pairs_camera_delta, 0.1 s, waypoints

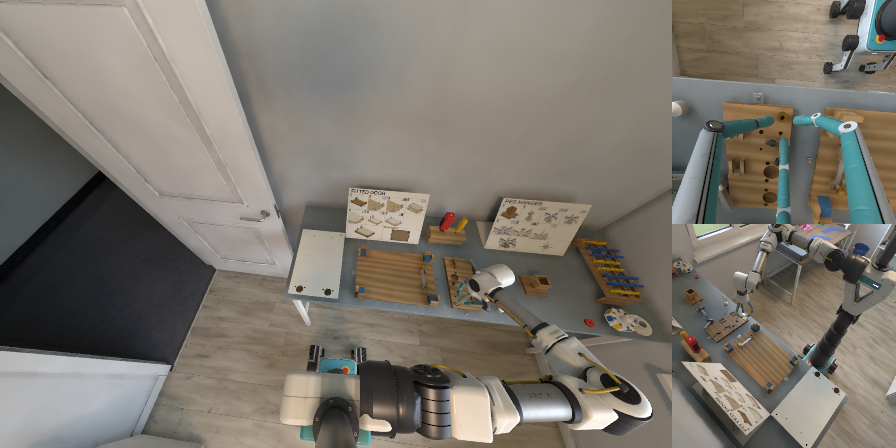R 580 354 1041, 0 57 82, -85 -44 31, 34, tips 0 -24 199, 20 11 199, -20 11 199. Base. Camera 1984, -1 -57 -82

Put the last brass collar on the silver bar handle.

position x=+3 y=+6 z=+3 rotation rx=-0.2 ry=+0.2 rz=-0.2 grip=-1 thumb thumb_x=+0 thumb_y=+0 thumb_z=+0 index index_x=-1 index_y=-1 index_z=+0 middle middle_x=+1 middle_y=-1 middle_z=+0 | base forward=+0 left=+0 turn_left=+0.0
